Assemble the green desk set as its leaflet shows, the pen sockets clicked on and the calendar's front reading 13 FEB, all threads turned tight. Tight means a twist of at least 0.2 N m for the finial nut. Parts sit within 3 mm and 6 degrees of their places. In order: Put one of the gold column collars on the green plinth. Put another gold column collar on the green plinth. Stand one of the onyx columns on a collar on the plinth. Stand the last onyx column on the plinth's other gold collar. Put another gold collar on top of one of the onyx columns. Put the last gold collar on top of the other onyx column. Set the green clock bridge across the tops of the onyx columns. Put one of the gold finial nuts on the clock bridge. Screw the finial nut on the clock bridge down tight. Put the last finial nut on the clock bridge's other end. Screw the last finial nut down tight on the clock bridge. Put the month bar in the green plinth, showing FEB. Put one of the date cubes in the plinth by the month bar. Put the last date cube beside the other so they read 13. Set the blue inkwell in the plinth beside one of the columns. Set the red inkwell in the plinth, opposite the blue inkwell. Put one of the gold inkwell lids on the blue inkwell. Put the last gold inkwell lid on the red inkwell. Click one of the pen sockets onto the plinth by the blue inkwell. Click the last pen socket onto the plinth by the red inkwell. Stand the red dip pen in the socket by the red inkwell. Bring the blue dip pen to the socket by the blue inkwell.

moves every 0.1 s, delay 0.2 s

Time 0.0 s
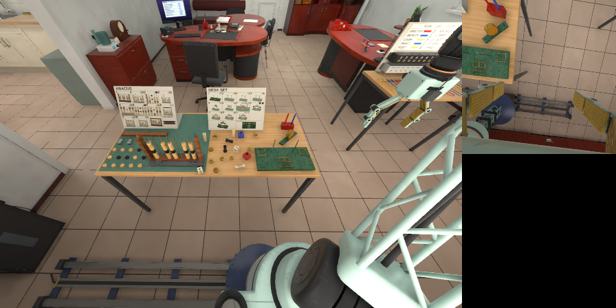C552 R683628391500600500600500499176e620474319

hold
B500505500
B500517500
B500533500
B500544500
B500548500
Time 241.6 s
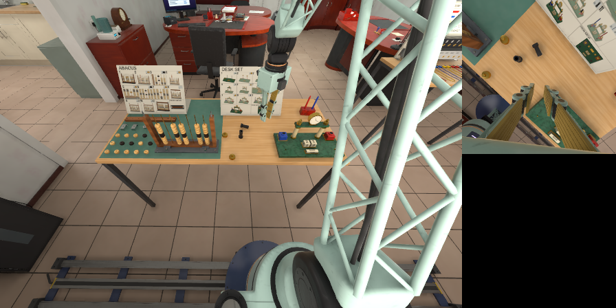C552 R543635419502600500581499559029e547468335

R447517504501510502500
R446517504501510502500
R447516503501510502500
R447518503500510502500
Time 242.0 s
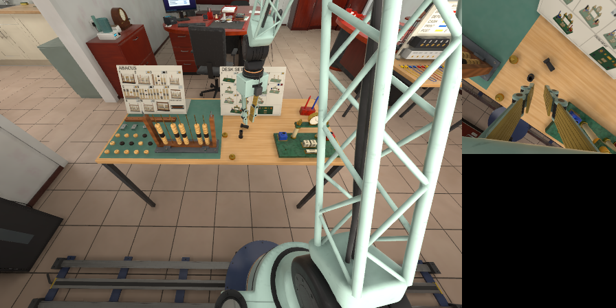C552 R520642421502600500589498546029e535473340

R450520504500510502500
R453523504501510502500
R463523502501508502500
R476521502501506502500
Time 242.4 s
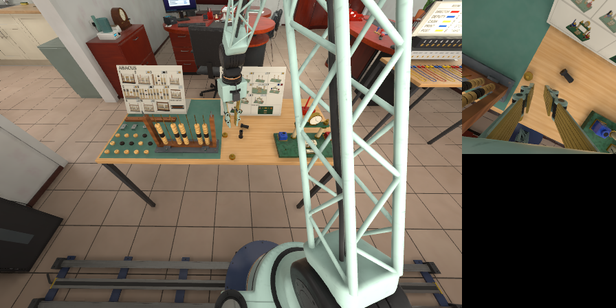C552 R501649422502600499594498534029e525478344

R489516502
R496508500501501503500
hold
R501499500500500501500
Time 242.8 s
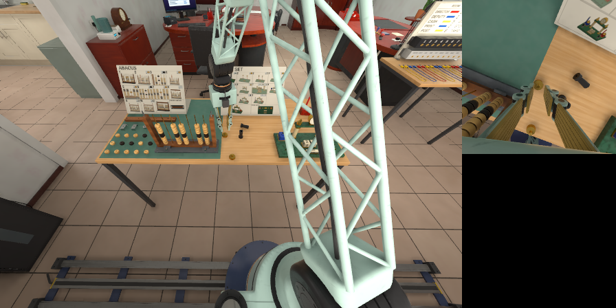C552 R492657422501600500596499527029e517484349

hold
hold
R499507500
R499514501
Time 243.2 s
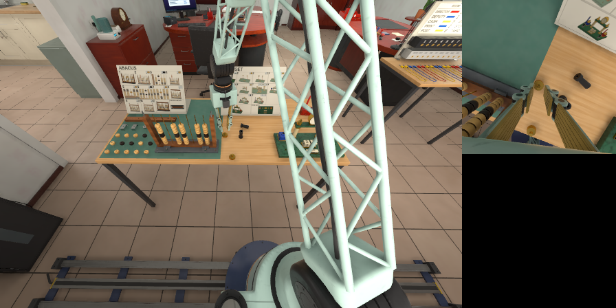C552 R492657422500600500596500527029e518483349

R499518501
R500516500
R500513500
R500508500
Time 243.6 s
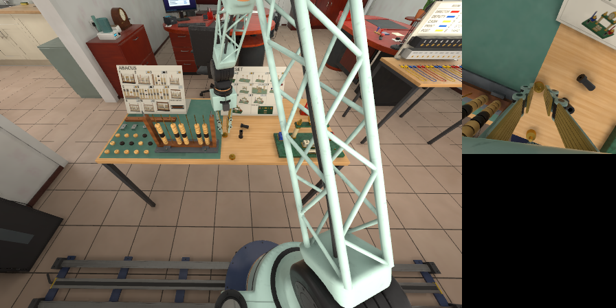C552 R492662423500600500596500527029e517486352

R500503500
hold
hold
hold
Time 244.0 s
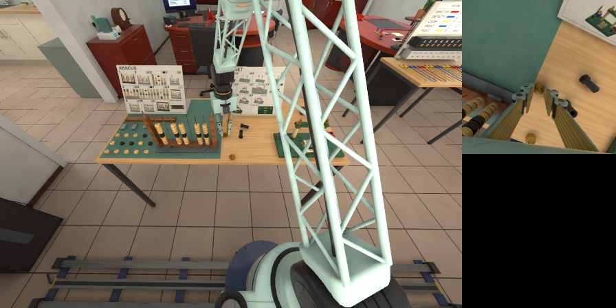C552 R492666422500600500596500527029e516488353

R499499500500500500471
hold
R500500500
hold
hold
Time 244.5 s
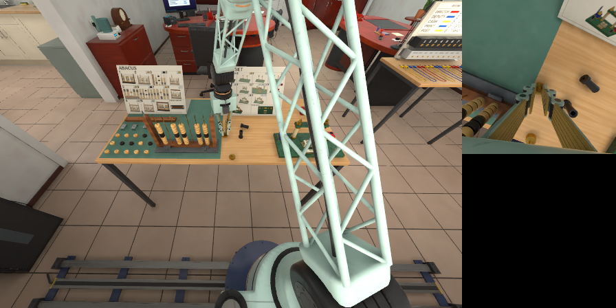C552 R492665422500600500596500527012e516488353

hold
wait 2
R500490500
R502478500500501500500
R510466499500502500500
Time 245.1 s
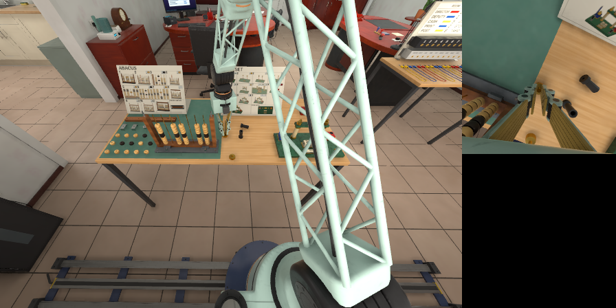C552 R492665422500600500596500527011e516487352

R521464497500503500500
R535468495499504500500
R547476494499504500500
R554485494499505500500
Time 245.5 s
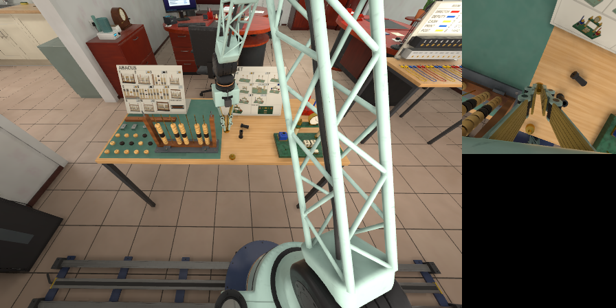C552 R496653422500600501597500524011e521480346

R556489493499505499500
R556492493499504498500
R556493493499504498500
R556493493499505498500
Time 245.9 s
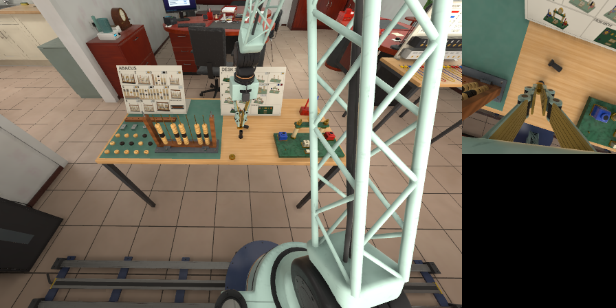C552 R518645419498600501598502517011e535473341

R556493493499505498500
R556493493499504498500
R556494493499504498500
R556495493499505498500
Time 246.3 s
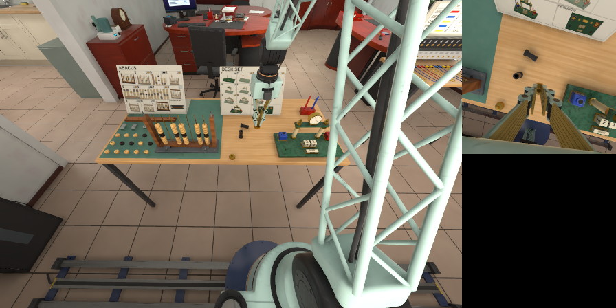C552 R545642416498600501599502510011e551469336

R556497493500505498500
R551502494500504498500
R543509495499503498500
R526515497499503498500
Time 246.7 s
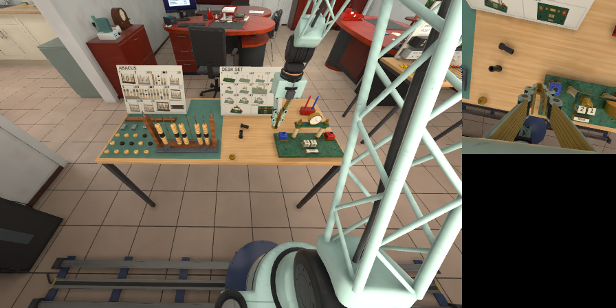C552 R566640413498600500600502504011e561467334

R511516499
R502510500
R500504500
hold
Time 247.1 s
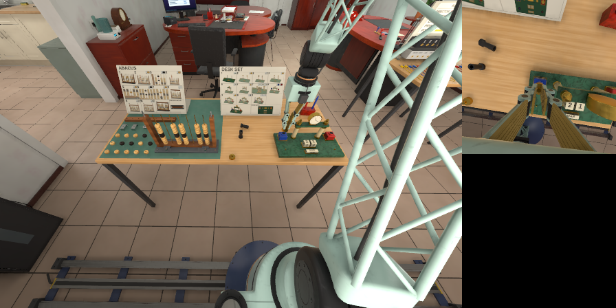C552 R578644412498600500600502500011e568469336

hold
R500506500
R500511500
R500512500
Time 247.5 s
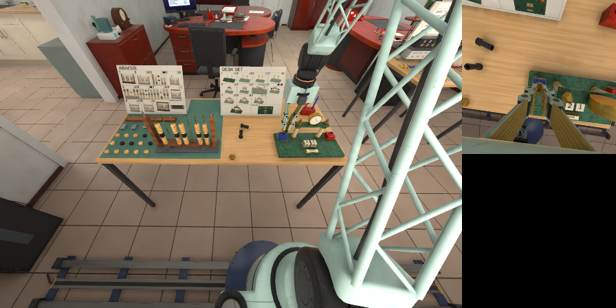C552 R578645412500600500600500500011e567470337

R500509500
R500508501
R500508500
R500505500
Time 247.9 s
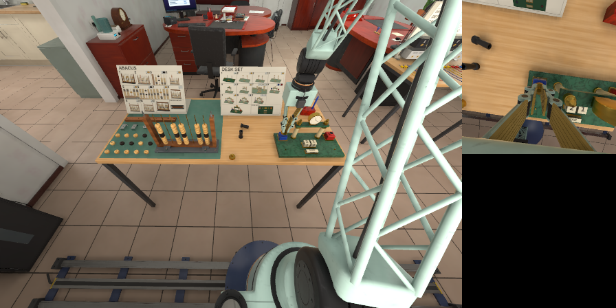C552 R578650412499600500600501500011e568472341

hold
hold
hold
R500501500500500500510
R500501500500500500509
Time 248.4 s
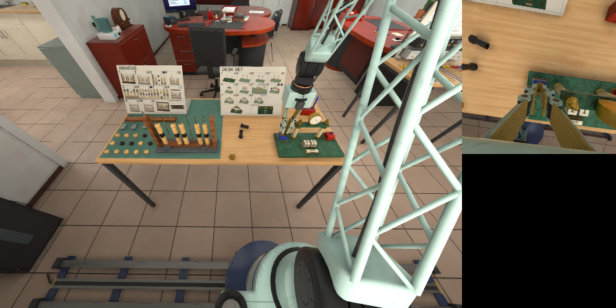C552 R578652412500600500600500500011e568473341

hold
hold
R500493500
R500482500
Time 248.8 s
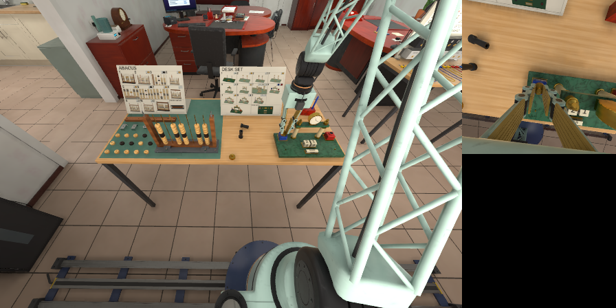C552 R578652412500600500600500500020e568473342

R499473499
R499470499
R491476496
R478487491
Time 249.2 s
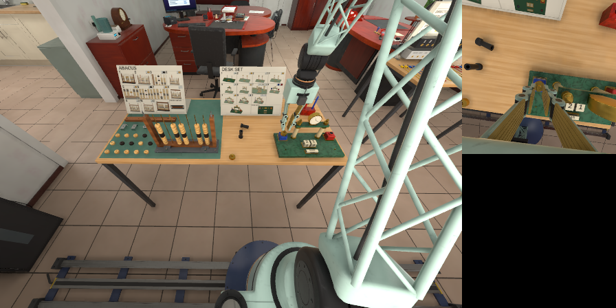C552 R578644412500600500600500500020e567470337

R465499485499500500509
R456506481
R451510479500500500500
R450512478
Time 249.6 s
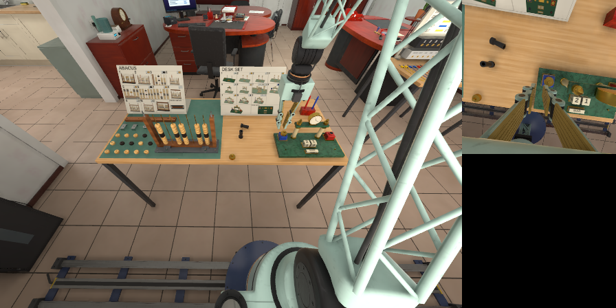C552 R564640406500600500600500500028e559465330

R450514478
R450514478
R450514478
R450514478
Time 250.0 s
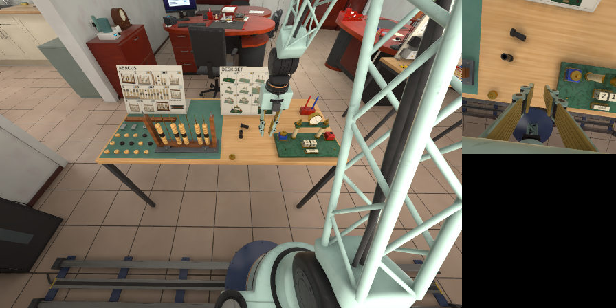C552 R543646397502600501600498500029e547464329

R450515479
R451515478
R452514479
R453513479
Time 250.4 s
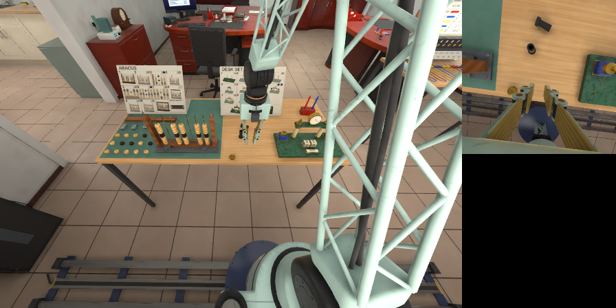C552 R524651389502600501600498500029e537465329

R460511483
R472508487
R484505493
hold
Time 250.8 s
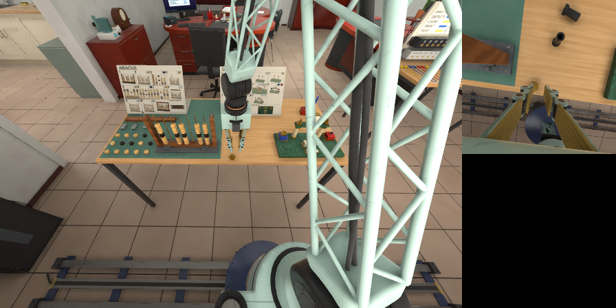C552 R506656381502600501600498500029e524467328

hold
hold
hold
R500507500
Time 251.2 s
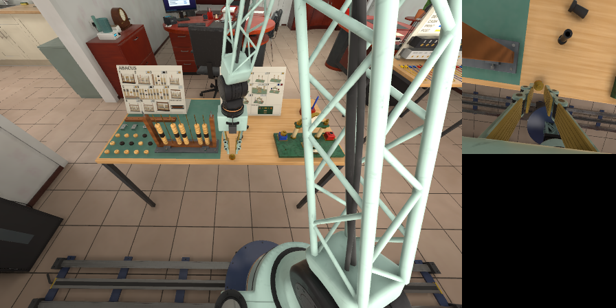C552 R503657380501600500600499500029e522467329

R499514500
R499518500
R500515500
R500512500
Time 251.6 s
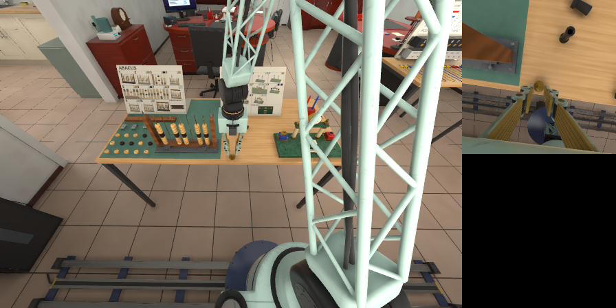C552 R503661379500600500600500500029e521469331

R500508500
R500503500
hold
R500500500
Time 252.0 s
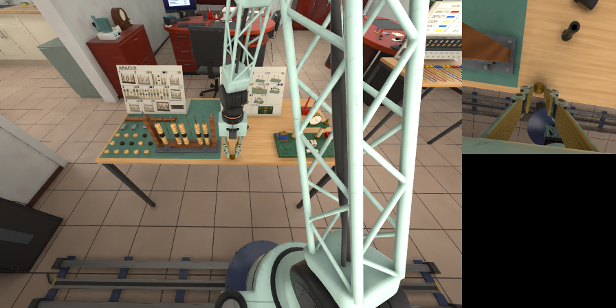C552 R503666379500600500600500500029e520472335

R500500500500500500471
hold
R500500500
hold
hold
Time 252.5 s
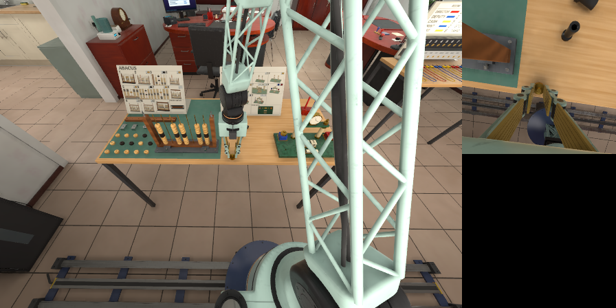C552 R503665380500600500600500500019e520472335

hold
hold
hold
R500489500
R501477500
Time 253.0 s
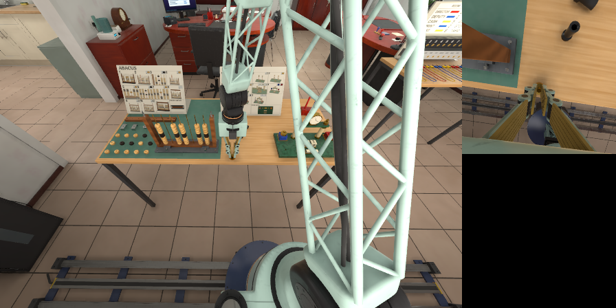C552 R503666380500600500600500500011e520472336

R509465502
R519461505
R533462508
R543468510
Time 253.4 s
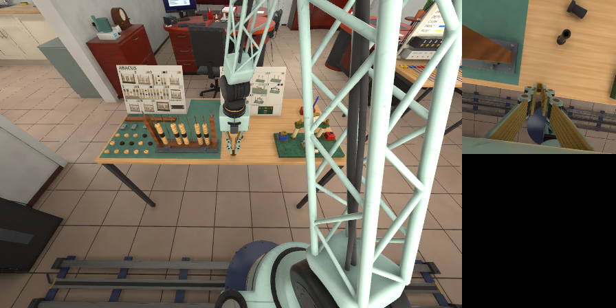C552 R506655380500600501600500501011e523467329

R549476511
R551480511
R553483512
R554483512
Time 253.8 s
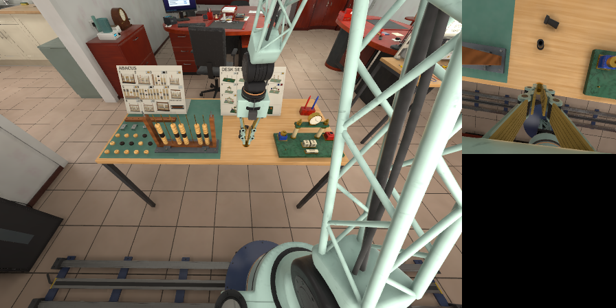C552 R524642384498600500600502500011e537460320

R553483512
R553483512
R553484513
R553484512
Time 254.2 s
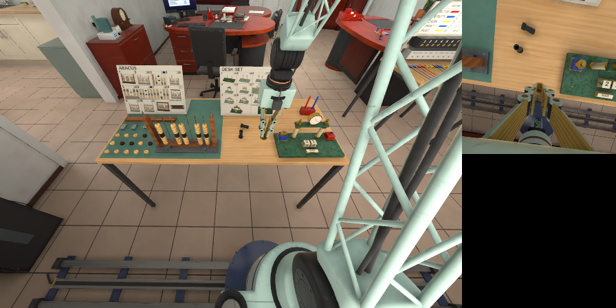C552 R546634389498600500600502500011e549457316

R553484512
R554484512
R553484513
R553483512
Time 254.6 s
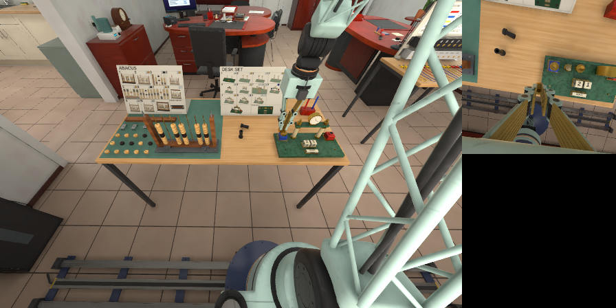C552 R568627394498600500600502501011e560456314

R553483512
R554484512
R554484512
R553484512
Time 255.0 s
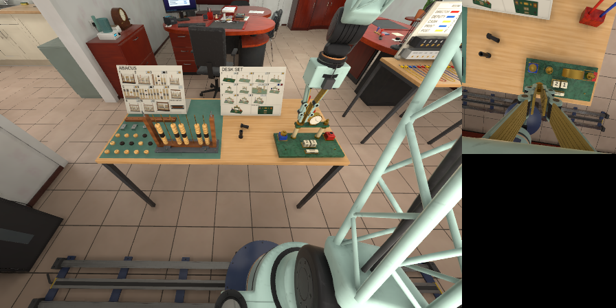C552 R591619399498600500600502501011e570456313

R553484512
R553484513
R554485513
R554487512
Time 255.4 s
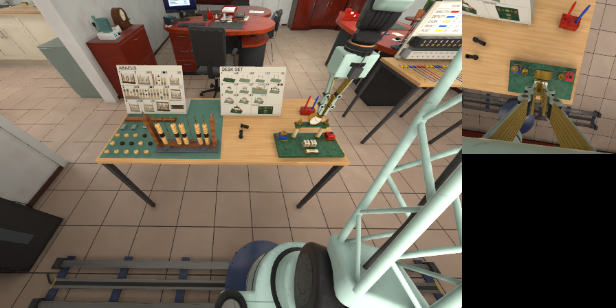C552 R613612404498600500600502500011e579458314

R553496512
R551506512
R543525511
R532539507
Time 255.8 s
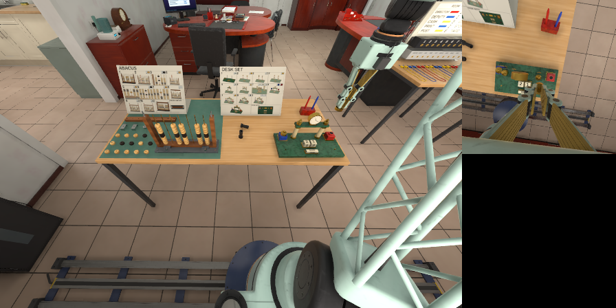C552 R638609410498600500600502500011e593464320

R518551505
R508554502
R502555500
R501550500
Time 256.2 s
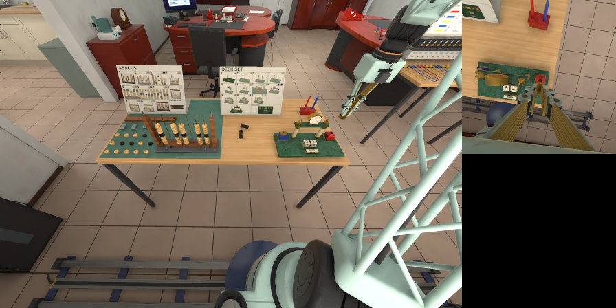C552 R647625412498600499600502500011e600471327

R500539500
R500526499
R499512499
hold
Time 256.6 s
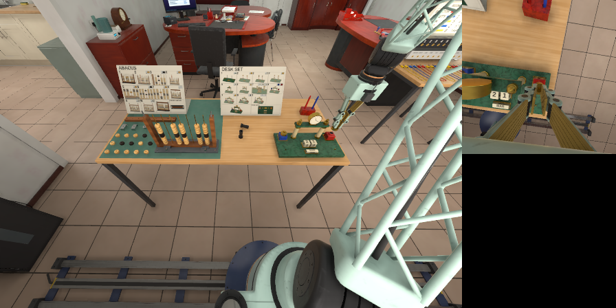C552 R647644412499600500600501500011e605479336

hold
hold
R500506500
R500511500
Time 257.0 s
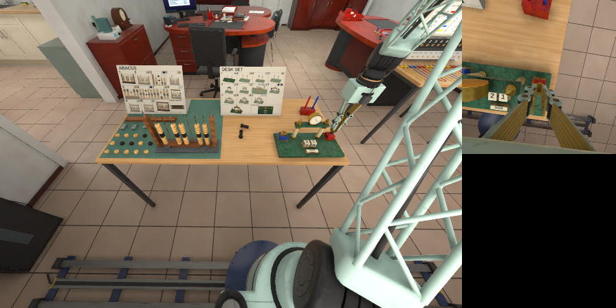C552 R647646412500600500600500500011e605479337

R500512500
R500509500
R500508500
R500508500
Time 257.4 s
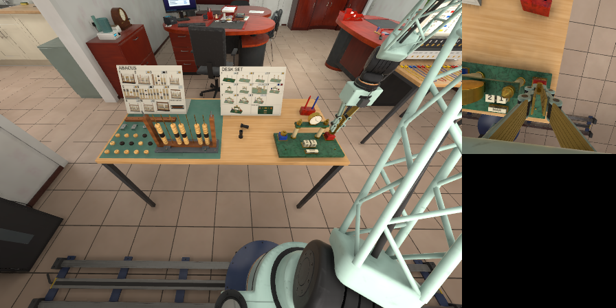C552 R647650412500600500600500500011e606481339

R500505500
hold
hold
R500501500500500500510
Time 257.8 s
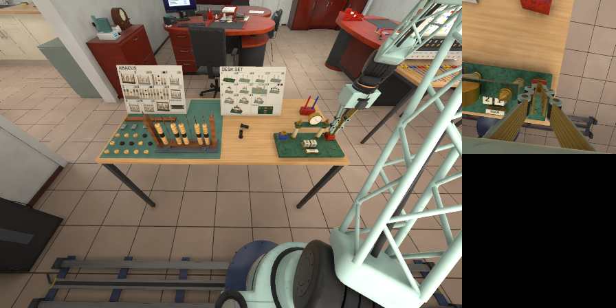C552 R647652412500600500600500500011e607483340

R500501500500500500509
hold
hold
R500493500
R500482500
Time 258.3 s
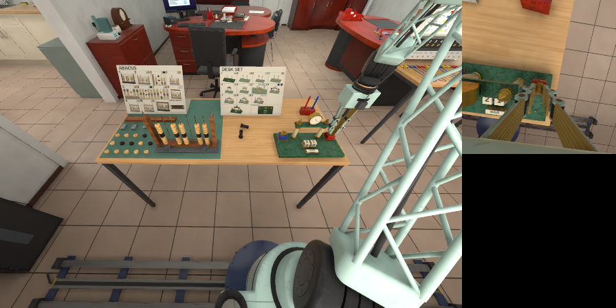C552 R647652412500600500600500500021e607483340

R500467500501498500500
R500455500503495500500
R499447500505492500500
R497445501506489501500
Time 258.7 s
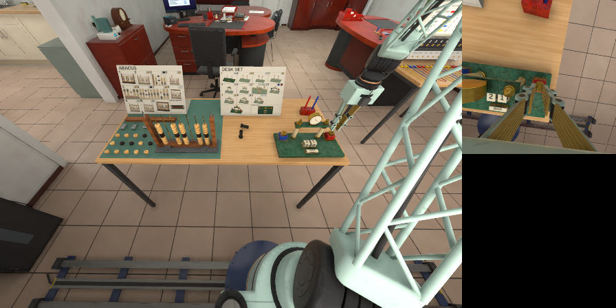C552 R647643412500600502600500502020e604476333

R491448503507488502500
R481452505507487502500
R467464507507487502500
R455480510507487503500
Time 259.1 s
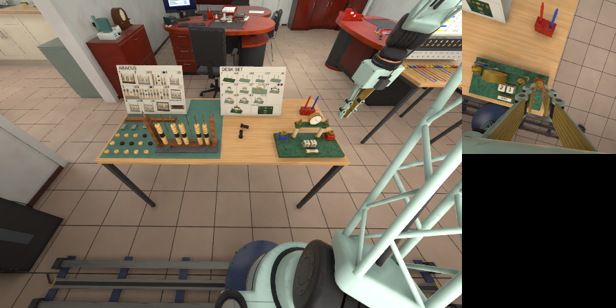C552 R644620413499599511598499518020e597465319

R449496512508487504518
R447507512508487505500
R446513512508487505500
R446516512508486505500
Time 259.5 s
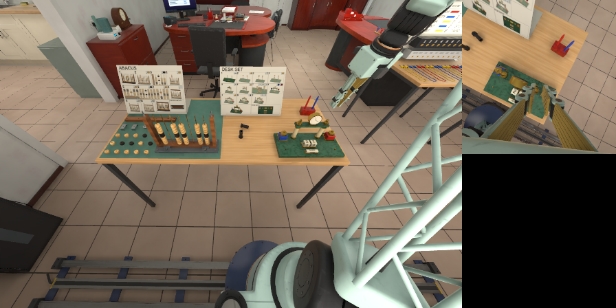C552 R625613417493597521593499537023e588460314

R446516511508486506500
R446517511507486507500
R446516512507486507500
R446516512507487507500
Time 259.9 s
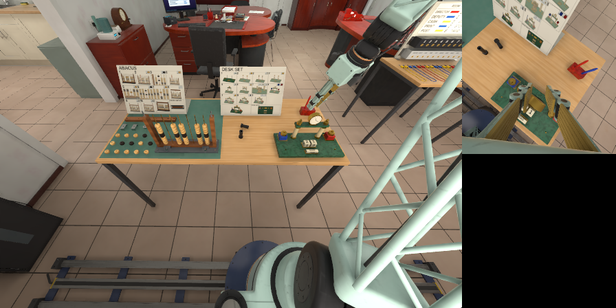C552 R605618422485595528585498552038e584460316

R447516511507487508500
R447517512507486509500
R446517512506486509500
R446516511506486508500
